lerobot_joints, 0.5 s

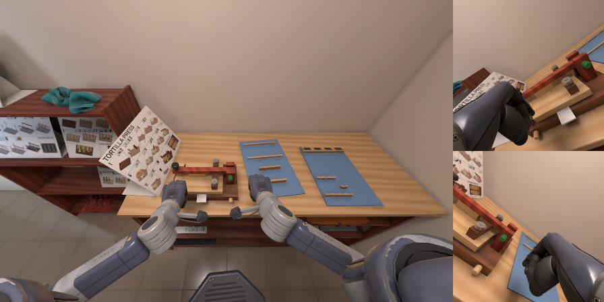R joints 81 36 -126 128 -21 -71 61, 419 -133 160, 37 0 -93, 93 0 37, 0, tips 21 44 80, 17 48 124, 6 44 75, -10 40 66, -22 38 59. L joints 76 40 -125 128 -20 -73 66, 419 130 159, 37 0 -93, -93 0 -37, 0, tips 21 -44 80, 17 -47 124, 6 -44 74, -10 -40 66, -23 -39 59. Torso joints 689. Base. Camera 111 -7 702, 70 -6 -71, -9 -100 0
{"right_j1.pos": 81.1, "right_j2.pos": 36.3, "right_j3.pos": -125.9, "right_j4.pos": 128.4, "right_j5.pos": -20.8, "right_j6.pos": -71.5, "right_j7.pos": 61.0, "right_grip.pos": 0, "right_thumb_x.pos": 21.0, "right_thumb_y.pos": 44.3, "right_thumb_z.pos": 80.4, "right_index_x.pos": 17.2, "right_index_y.pos": 47.8, "right_index_z.pos": 124.5, "right_middle_x.pos": 6.0, "right_middle_y.pos": 43.6, "right_middle_z.pos": 74.6, "right_ring_x.pos": -10.1, "right_ring_y.pos": 40.5, "right_ring_z.pos": 66.3, "right_little_x.pos": -22.0, "right_little_y.pos": 38.5, "right_little_z.pos": 59.5, "left_j1.pos": 75.8, "left_j2.pos": 40.2, "left_j3.pos": -124.8, "left_j4.pos": 128.2, "left_j5.pos": -20.4, "left_j6.pos": -73.3, "left_j7.pos": 66.2, "left_grip.pos": 0, "left_thumb_x.pos": 21.4, "left_thumb_y.pos": -44.1, "left_thumb_z.pos": 80.5, "left_index_x.pos": 17.3, "left_index_y.pos": -46.9, "left_index_z.pos": 124.2, "left_middle_x.pos": 6.4, "left_middle_y.pos": -43.7, "left_middle_z.pos": 74.2, "left_ring_x.pos": -9.9, "left_ring_y.pos": -40.2, "left_ring_z.pos": 66.2, "left_little_x.pos": -22.5, "left_little_y.pos": -38.9, "left_little_z.pos": 59.4, "t1.pos": 688.7, "forward.pos": 0.0, "left.pos": 0.0, "turn_left.pos": 0.0}

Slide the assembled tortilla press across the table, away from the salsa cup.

{"right_j1.pos": 81.7, "right_j2.pos": 36.9, "right_j3.pos": -125.8, "right_j4.pos": 128.2, "right_j5.pos": -20.2, "right_j6.pos": -70.7, "right_j7.pos": 61.1, "right_grip.pos": 0, "right_thumb_x.pos": 21.0, "right_thumb_y.pos": 43.8, "right_thumb_z.pos": 80.5, "right_index_x.pos": 16.9, "right_index_y.pos": 47.5, "right_index_z.pos": 124.8, "right_middle_x.pos": 5.8, "right_middle_y.pos": 43.9, "right_middle_z.pos": 73.8, "right_ring_x.pos": -10.2, "right_ring_y.pos": 39.9, "right_ring_z.pos": 66.8, "right_little_x.pos": -22.0, "right_little_y.pos": 38.5, "right_little_z.pos": 59.4, "left_j1.pos": 74.9, "left_j2.pos": 39.5, "left_j3.pos": -124.1, "left_j4.pos": 127.9, "left_j5.pos": -20.4, "left_j6.pos": -73.8, "left_j7.pos": 65.7, "left_grip.pos": 0, "left_thumb_x.pos": 22.1, "left_thumb_y.pos": -44.3, "left_thumb_z.pos": 81.2, "left_index_x.pos": 16.7, "left_index_y.pos": -48.5, "left_index_z.pos": 125.1, "left_middle_x.pos": 6.3, "left_middle_y.pos": -44.0, "left_middle_z.pos": 74.1, "left_ring_x.pos": -9.9, "left_ring_y.pos": -40.1, "left_ring_z.pos": 66.7, "left_little_x.pos": -22.5, "left_little_y.pos": -38.9, "left_little_z.pos": 59.3, "t1.pos": 688.7, "forward.pos": -19.1, "left.pos": 107.8, "turn_left.pos": -4.2}
